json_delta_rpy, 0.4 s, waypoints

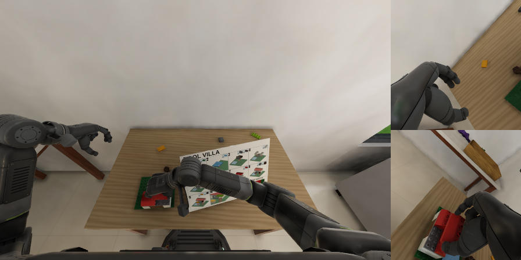R 234 150 162, 0 14 -99, -6 99 14, 40, tips 15 8 125, 15 80 125, 6 45 63, -10 43 56, -22 42 51. L 372 371 312, 1 -1 -100, -97 26 -1, 50, tips 15 -14 125, 24 -79 125, 6 -79 125, -10 -40 66, -22 -39 59. Base. Head 0 47. Camera 71 4 729, 68 0 -73, 0 -100 0

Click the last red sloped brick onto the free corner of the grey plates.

{"right": {"position": {"x": 0.0, "y": 1.9, "z": -49.3}, "rotation": {"roll": 0.4, "pitch": -0.1, "yaw": -0.1}, "grip": 0.26, "thumb": {"thumb_x": 0.8, "thumb_y": 19.7, "thumb_z": -1.8}, "index": {"index_x": 2.3, "index_y": -18.6, "index_z": -2.8}, "middle": {"middle_x": 0.0, "middle_y": 0.0, "middle_z": -0.1}, "ring": {"ring_x": -0.2, "ring_y": 0.2, "ring_z": -0.2}, "little": {"little_x": 0.4, "little_y": 0.0, "little_z": -0.1}}, "left": {"position": {"x": -0.4, "y": -1.1, "z": 0.6}, "rotation": {"roll": 0.3, "pitch": 0.0, "yaw": 0.4}, "thumb": {"thumb_x": 0.1, "thumb_y": 0.2, "thumb_z": 0.0}, "middle": {"middle_x": 0.0, "middle_y": -0.1, "middle_z": 0.0}, "ring": {"ring_x": 0.0, "ring_y": 0.0, "ring_z": 0.1}, "little": {"little_x": 0.2, "little_y": -0.1, "little_z": -0.8}}, "base": {"forward": 0.7, "left": -0.9, "turn_left": 0.0}}
